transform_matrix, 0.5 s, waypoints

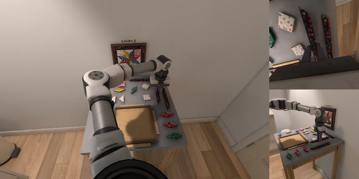R 786 -197 46, 1 -1 -100, -6 -100 1, 20. Base. Head -4 46. Camera 251 -7 633, 70 -5 -72, -8 -100 0
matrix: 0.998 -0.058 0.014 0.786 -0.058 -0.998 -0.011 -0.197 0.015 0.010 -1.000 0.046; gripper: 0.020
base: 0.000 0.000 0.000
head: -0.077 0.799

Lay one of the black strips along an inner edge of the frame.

matrix: 1.000 -0.024 0.011 0.660 -0.024 -1.000 -0.011 -0.040 0.012 0.011 -1.000 0.058; gripper: 0.014
